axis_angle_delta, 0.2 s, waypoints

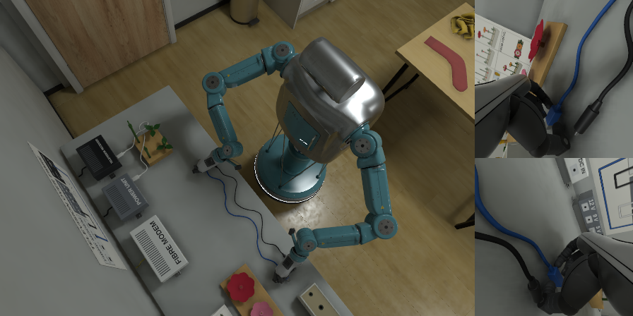R 569 -150 798, 0 -42 -91, 100 -6 3, 15, tips 16 25 106, 17 68 107, 6 43 74. L 569 443 798, 4 42 -91, -100 1 -4, 15, tips 16 -26 106, 17 -69 108, 6 -43 74. Base. Camera 819 313 2182, -27 -27 -93, -80 60 6

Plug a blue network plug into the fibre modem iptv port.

right position: 0.0 0.0 -0.2; rotation: -0.94 0.11 0.32 0.1; gripper: 0.8; thumb: 0.1 0.5 0.0; index: 0.0 -0.4 0.0; middle: 0.0 0.0 0.0
left position: 0.0 0.0 -0.1; gripper: 0.9; thumb: 0.1 -0.4 0.0; index: 0.0 0.5 0.0; middle: 0.0 0.0 0.0
base: 0.0 0.0 0.0
